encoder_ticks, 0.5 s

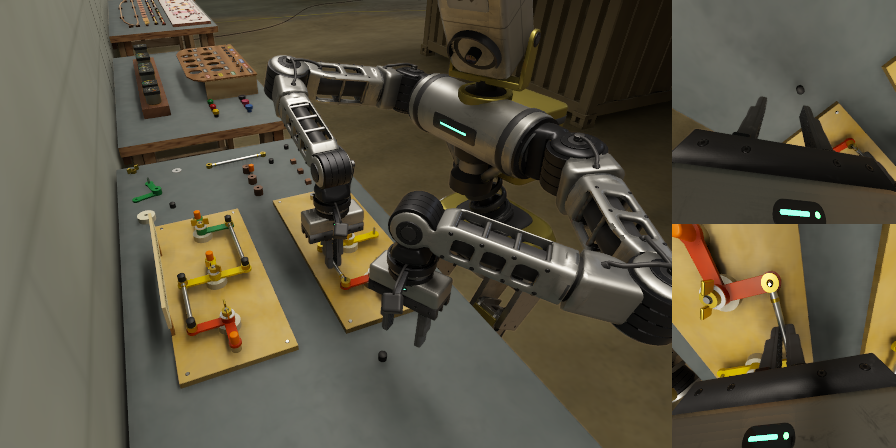R joints 102 16 -107 103 -81 74 1, 385 -9 904, 0 0 -100, 99 -12 0, 7. L joints 82 58 -76 114 -91 99 78, 401 240 947, 0 0 -100, 38 -93 0, 47. Torso joints 376. Base. Camera 738 610 1496, -41 -71 -58, -86 51 -1
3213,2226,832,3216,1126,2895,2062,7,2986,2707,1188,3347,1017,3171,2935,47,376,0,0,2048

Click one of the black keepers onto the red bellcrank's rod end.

3212,2226,831,3216,1125,2894,2062,22,2986,2707,1188,3347,1017,3171,2935,47,375,0,0,2048
